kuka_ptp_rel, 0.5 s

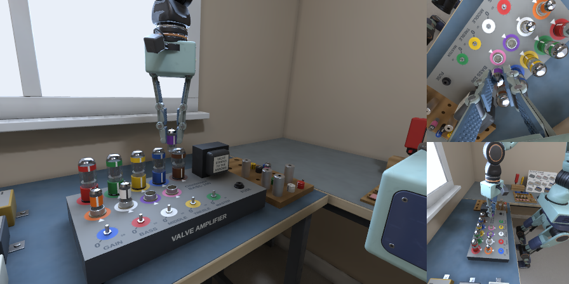R joints -22 27 -2 106 2 48 51, 473 167 197, -1 0 -100, 53 85 0, 19. Torso joints 388. Base. Camera 51 382 297, 76 -60 -24, -61 -79 5

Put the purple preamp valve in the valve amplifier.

PTP_REL {A1 -4.22, A2 9.17, A3 0.71, A4 -2.50, A5 -0.38, A6 -6.48, A7 4.65}
GRIP(8.5)
